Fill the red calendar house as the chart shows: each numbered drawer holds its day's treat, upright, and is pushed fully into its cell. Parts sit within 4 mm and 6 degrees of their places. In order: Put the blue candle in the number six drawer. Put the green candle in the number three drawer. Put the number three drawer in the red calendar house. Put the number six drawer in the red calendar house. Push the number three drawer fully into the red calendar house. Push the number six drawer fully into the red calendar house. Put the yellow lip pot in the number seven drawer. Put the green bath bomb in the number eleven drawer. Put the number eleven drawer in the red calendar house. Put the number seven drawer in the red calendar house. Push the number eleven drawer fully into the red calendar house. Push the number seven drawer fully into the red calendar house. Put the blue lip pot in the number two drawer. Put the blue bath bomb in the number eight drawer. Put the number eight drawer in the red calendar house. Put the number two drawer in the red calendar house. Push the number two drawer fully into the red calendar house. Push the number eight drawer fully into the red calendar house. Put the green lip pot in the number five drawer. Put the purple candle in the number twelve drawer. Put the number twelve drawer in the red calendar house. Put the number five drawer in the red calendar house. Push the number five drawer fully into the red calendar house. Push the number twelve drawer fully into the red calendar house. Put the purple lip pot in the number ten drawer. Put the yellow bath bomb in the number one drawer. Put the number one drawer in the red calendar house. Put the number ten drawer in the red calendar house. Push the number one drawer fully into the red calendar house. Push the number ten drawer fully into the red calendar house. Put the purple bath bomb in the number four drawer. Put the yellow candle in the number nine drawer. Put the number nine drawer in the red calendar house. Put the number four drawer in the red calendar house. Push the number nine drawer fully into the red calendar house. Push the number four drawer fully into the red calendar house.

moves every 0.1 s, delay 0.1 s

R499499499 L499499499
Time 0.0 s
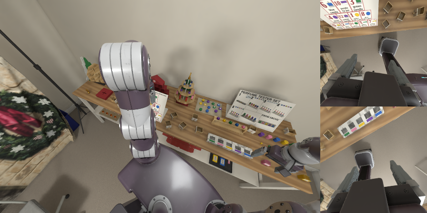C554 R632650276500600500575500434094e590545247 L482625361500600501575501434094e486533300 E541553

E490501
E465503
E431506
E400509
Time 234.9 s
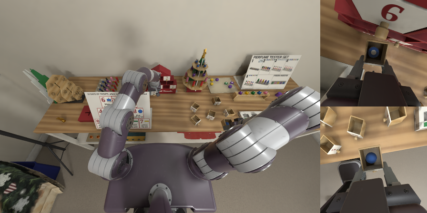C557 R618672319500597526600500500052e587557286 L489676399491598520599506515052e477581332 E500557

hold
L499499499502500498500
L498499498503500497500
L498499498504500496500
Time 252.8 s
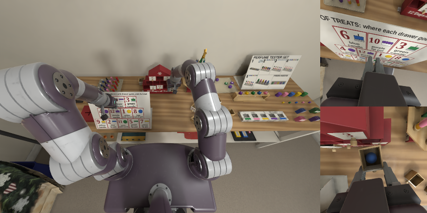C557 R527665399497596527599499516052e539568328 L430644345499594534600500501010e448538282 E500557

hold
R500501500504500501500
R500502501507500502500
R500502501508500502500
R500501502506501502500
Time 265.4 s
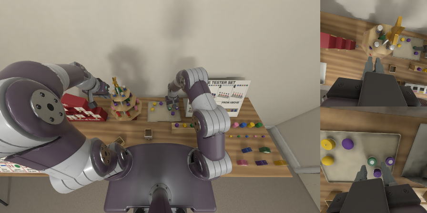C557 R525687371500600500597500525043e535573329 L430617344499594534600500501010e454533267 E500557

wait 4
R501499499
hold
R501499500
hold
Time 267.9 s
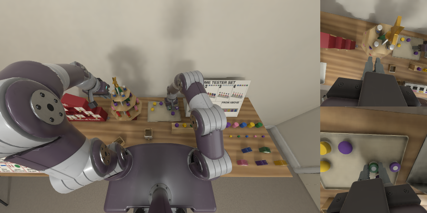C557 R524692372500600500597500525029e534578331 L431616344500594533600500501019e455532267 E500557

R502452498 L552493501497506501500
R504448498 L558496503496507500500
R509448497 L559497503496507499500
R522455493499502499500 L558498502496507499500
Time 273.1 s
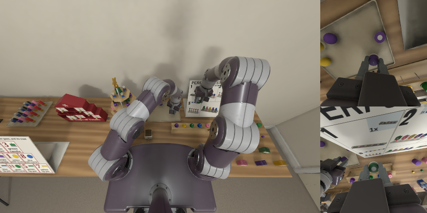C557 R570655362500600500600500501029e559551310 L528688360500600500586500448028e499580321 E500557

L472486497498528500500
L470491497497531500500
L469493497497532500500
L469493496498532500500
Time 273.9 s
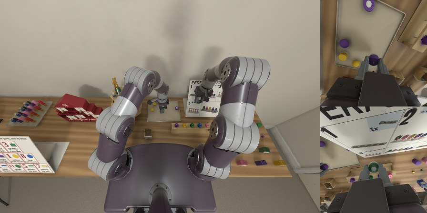C557 R570655362500600500600500501029e559551310 L504678358499600495513495401028e485568321 E500557

L469493497498532500500
L469493497498532500500
L469493497498532500500
L469494496498531500500
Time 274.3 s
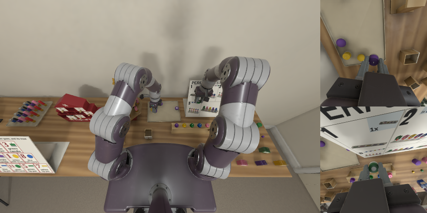C557 R570655362500600500600500501029e559551310 L491676357496600493468492406028e479564321 E500557

L470494497498531500500
L472494497498528500500
L482495498499517501500
L494498499500506501500
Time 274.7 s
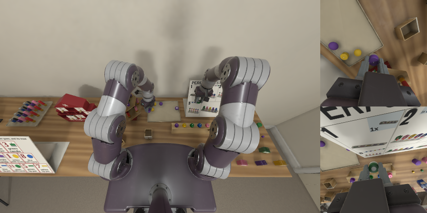C557 R570655362500600500600500501029e559551310 L479673356494600492433490427028e472561320 E500557

hold
hold
hold
L499499499
hold
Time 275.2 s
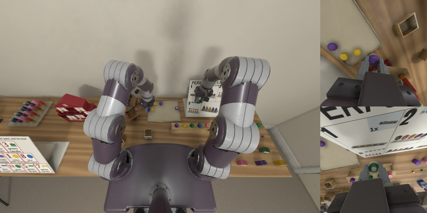C557 R570655362500600500600500501029e559551310 L479673356493599492431489428028e472561320 E500557

B498501500
B496503500
B493504500
B492505500
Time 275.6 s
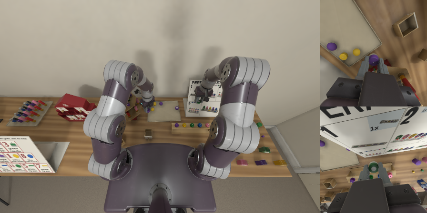C558 R570655361500600500600500501029e559551309 L479673356492599492431489428028e471561319 E500557

B492505499
B493505499
B494504500
B495503500
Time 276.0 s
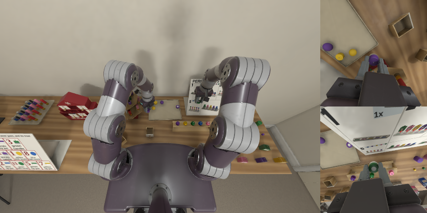C557 R571655362500600500600500501029e559551310 L479673356493599493431490428028e472561320 E500557

hold
hold
B500501500
hold
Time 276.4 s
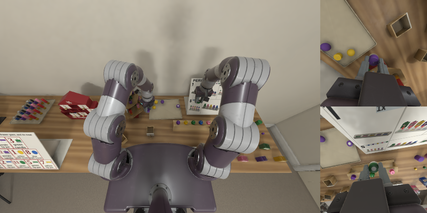C557 R570655362500600500600500501029e559551310 L479673357493599493431490428028e472561320 E500557

B499501500
hold
B498501500
B498501500
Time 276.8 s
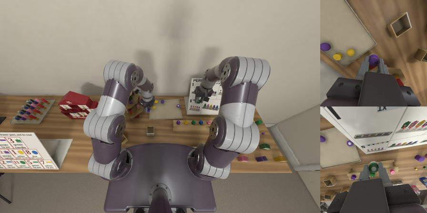C557 R570655362500600500600500501029e559551310 L479673356493599492431489428028e472561320 E500557

B497501500
B497502500
B497502500
B497502500
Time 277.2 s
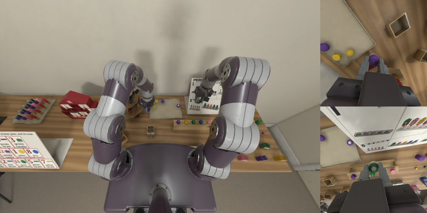C557 R570655362500600500600500501029e559551310 L479673356493599492431489428028e472561320 E500557

B497502500
B497502500
B497502500
B496503500
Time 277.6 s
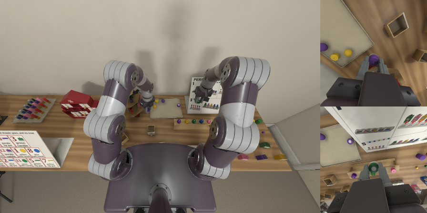C557 R570655362500600500600500501029e559551310 L479673356493599493431489428028e472561320 E500557

B496503500
B496503500
B495503500
B495503499
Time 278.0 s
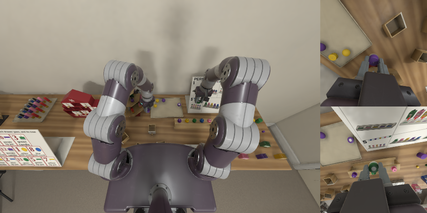C557 R570655362500600500600500501029e559551310 L479673356493599493431489428028e472561320 E500557

B495503500
B496503500
B495503500
B495503500
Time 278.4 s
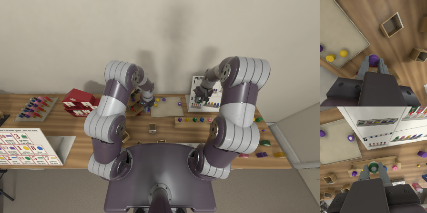C557 R570655362500600500600500501029e559551310 L479673356491599492430488429028e472561320 E500557

B495503500
B496503500
B495503500
B495503500
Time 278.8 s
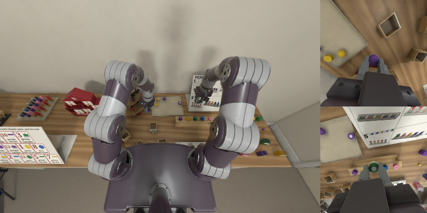C557 R570655362500600500600500501029e559551310 L479673356491599492431488429028e472561320 E500557

B495503500
B496503500
B496503500
B496503500
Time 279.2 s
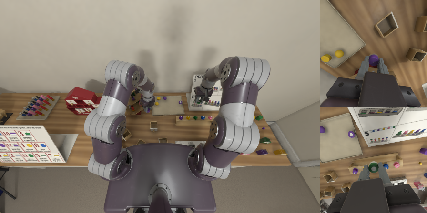C557 R570655362500600500600500501029e559551310 L479673356490599492431488429028e472561320 E500557

B496503500
B496503499
B496503499
B496502500
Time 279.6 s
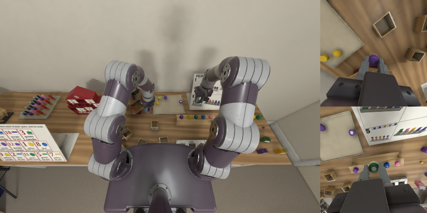C557 R570655362500600500600500501029e559551310 L479673356490599493431488429028e472561320 E500557

B497502500
B497502500
hold
B498501500
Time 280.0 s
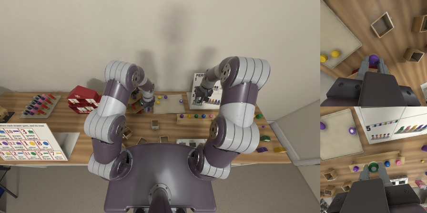C557 R570655362500600500600500501029e559551310 L479673356490599493431488429028e472561320 E500557

B498502500
B498502500
B498501500
hold
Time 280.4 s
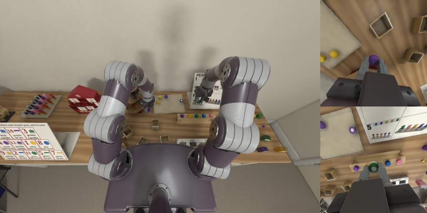C557 R570655362500600500600500501029e559551310 L479674356492599492431489429028e472561320 E500557

hold
B499501500
hold
B496502500
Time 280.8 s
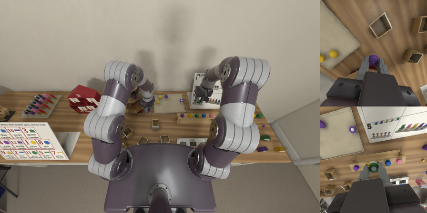C557 R570655362500600500600500501029e559551310 L479674356492599492431489428028e472561320 E500557

B489507500
B478515499
B468521498
B459527498
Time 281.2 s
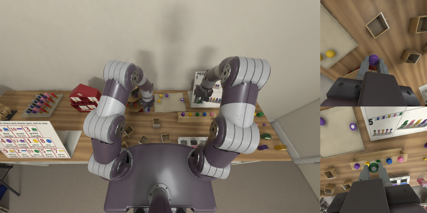C558 R570656361500600500600500501029e558551308 L478674355492599492431489428028e470560318 E500557

B452532499
B447535498
B445536498
B445536498
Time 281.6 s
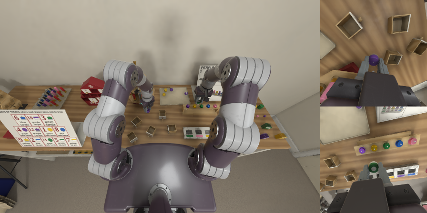C558 R570655361500600500600500501029e559551309 L479673356493599492431489428028e472560319 E500557

B447535498
B452532498
B459527499
B466522499
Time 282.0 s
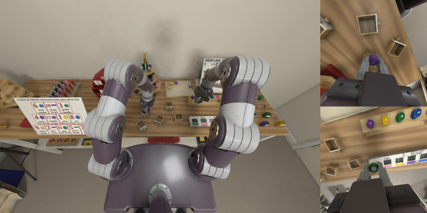C557 R571655362500600500600500501029e560551311 L479673357493599493431490428028e472561321 E500557

B475516499
B487509500
hold
hold
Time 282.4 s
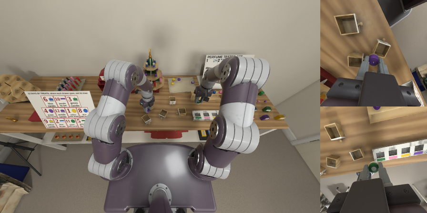C557 R571654363500600501600500501029e560551312 L479673357493599493431490428028e473561322 E500557

hold
hold
hold
hold
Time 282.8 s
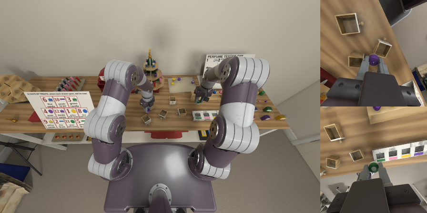C558 R570655362500600500600500501029e559551309 L479674356492599492431489428028e472561319 E500557

hold
hold
L500501514
L500502528
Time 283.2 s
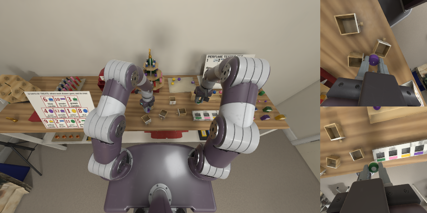C557 R570655362500600500600500501029e559551310 L479673356493599492431489428028e472561320 E500557

L500505540
L500509544
L499517535501499500500
L499522521
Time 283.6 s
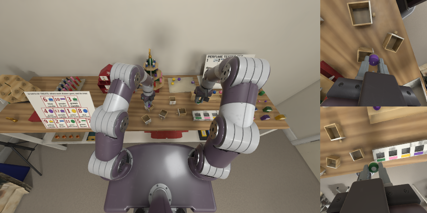C557 R570655362500600500600500501029e559551310 L479676371493599491431489428028e472570328 E500557

L500516508
L500506502
hold
hold
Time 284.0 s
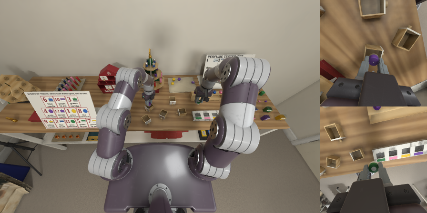C557 R570655362500600500600500501029e559551309 L479682377493599492432489427028e472577332 E500557

hold
L499504498
L499510498
L499513498500499500500
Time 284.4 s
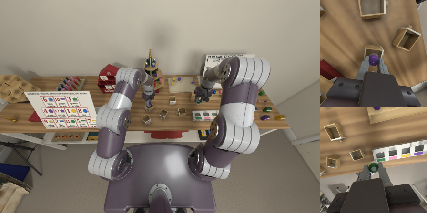C557 R570655362500600500600500501029e559551310 L479683377493599492432489427028e472577332 E500557

L500512499
L500506499
L500502499500500499500
L501499500
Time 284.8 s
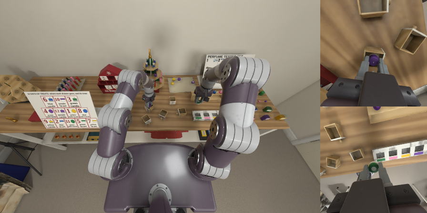C557 R570655362500600500600500501029e559551309 L479688377493599492433489427028e472581333 E500557

L502499502
hold
L500500500
L500501499501500500500
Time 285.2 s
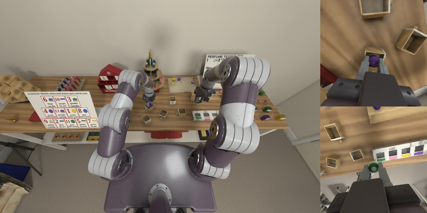C557 R570655362500600500600500501029e559551310 L479688377493599492433489427028e472581334 E500557

L499503499502500499500
L499504499502500498500
L499503499502500498500
L500502499
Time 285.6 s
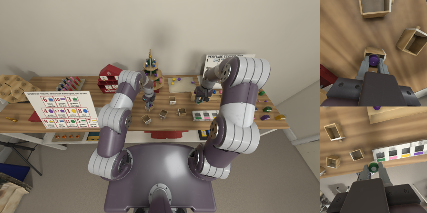C557 R570655362500600500600500501029e559551310 L479689378495600494432492427028e472581334 E500557

hold
hold
hold
L499502497503500497500
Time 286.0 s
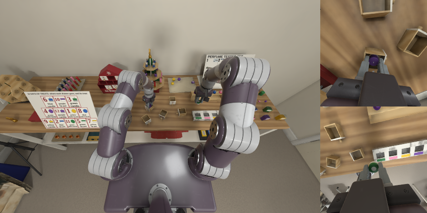C557 R570655362500600500600500501029e559551310 L480690377495600495432493427028e472581334 E500557

L497504496505500495500
L497503496504500496500
L498500498502500499515
L500500499500500500512
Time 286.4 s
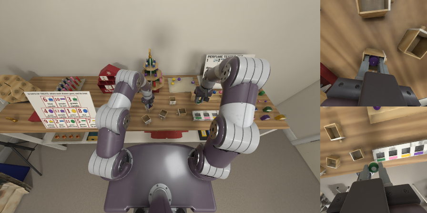C557 R570655362500600500600500501029e559551310 L479691377500600500432500427028e470580333 E500557

hold
hold
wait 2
L500497499
L500489499501497500500
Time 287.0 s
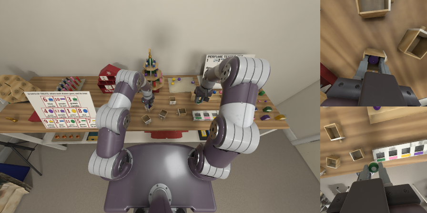C557 R570655362500600500600500501029e559551310 L479691377500600499432499427034e470580333 E500557

L500480500501492500500
L505478505500483500500
L511481510499476500500
L517489517500473500500
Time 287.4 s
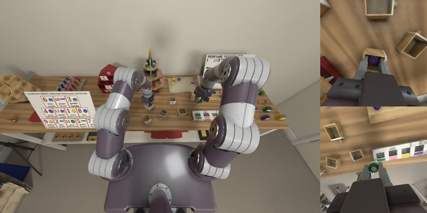C557 R570655362500600500600500501029e559551310 L480685378500600500442500419034e470576331 E500557

L520496522500472500500
L521504521500472500500
L518508518500474500500
L511514511501479500500
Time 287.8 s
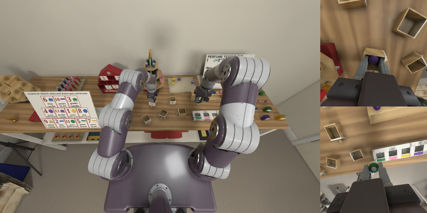C557 R570655362500600500600500501029e559551310 L488683386500600499479499402034e474581334 E500557

L504518504501486500500
L500516500501493500500
L499511499
L500505499
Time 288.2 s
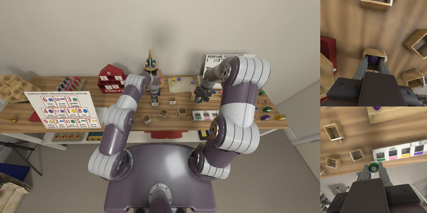C557 R570655362500600500600500501029e559551309 L491690389500600500501500400034e476589336 E500557

L500501499500500500494
L499499499
L499497499
L499496499
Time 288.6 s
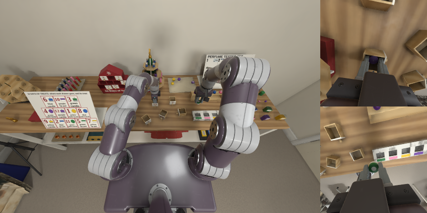C557 R570655362500600500600500501029e559551310 L491691389500600500501500400028e477590336 E500557

L499495499
L499494499
L500491499
L500485499
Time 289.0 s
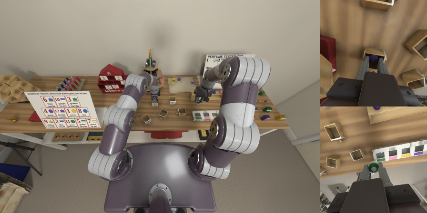C557 R570655362500600500600500501029e559551310 L491690389500600500501500400028e476589336 E500557

L499481499
L499485499
hold
hold
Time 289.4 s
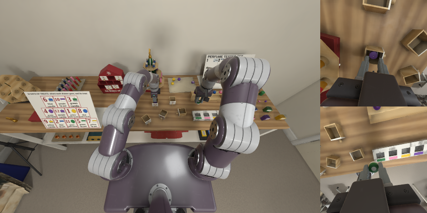C557 R570655362500600500600500501029e559551310 L491684389500600500501500400028e476585335 E500557

hold
L500492499501487497540
L500485498501475496540
L500484495502469495539
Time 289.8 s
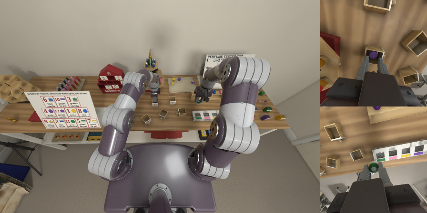C557 R570655362500600500600500501029e559551309 L491683389501600500508500400033e476583334 E500557

L501488493502468495500
L501492491503469496500
L500496490503469496500
L500498489504469496500
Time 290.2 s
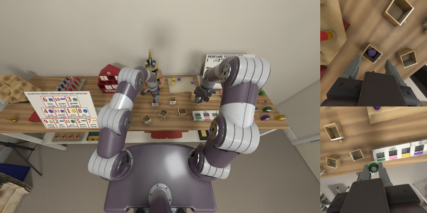C557 R570655362500600500600500501029e559551310 L491678387507600506551501414072e474576331 E500557

L500498489504469497500
L500499488504469497500
L500500488504469496500
L499504489504469496500
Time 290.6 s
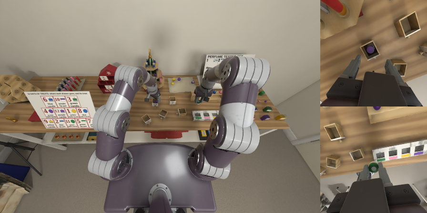C557 R570655362500600500600500501029e559551310 L492677383507599514580502441072e474570327 E500557

L498509492504469497500
L498516495504470498500
L499519497504474499500
L499513498502484500500
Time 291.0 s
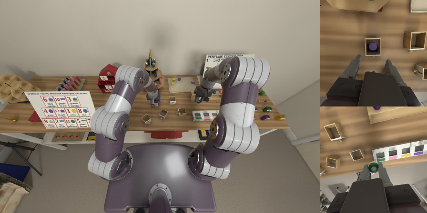C557 R570655362500600500600500501029e559551310 L491681380503597524599500487072e476570325 E500557

L500504499501494500500
hold
L499499499
hold
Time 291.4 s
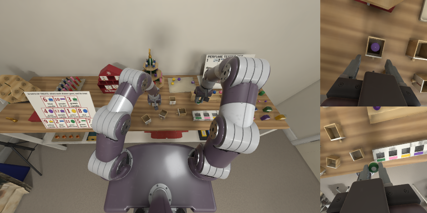C557 R570655362500600500600500501029e559551310 L492685379500597526600500501072e478573325 E500557

hold
hold
L499508502
L498517504
L498522505
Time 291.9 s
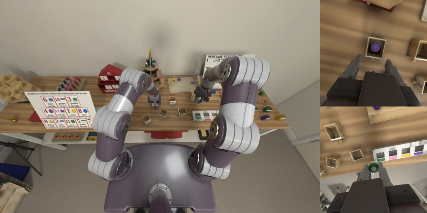C557 R570655362500600500600500501029e559551310 L491687380500597526600500501072e478574326 E500557

L499520505
L500512503
hold
hold
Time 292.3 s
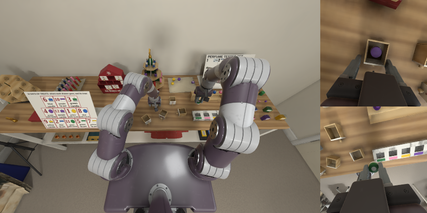C557 R570655362500600500600500501029e559551309 L491694382500597526600500501072e479581329 E500557

L499499498500500500460
L499499499500500500460
L500499499500500500460
L500500499500500500490
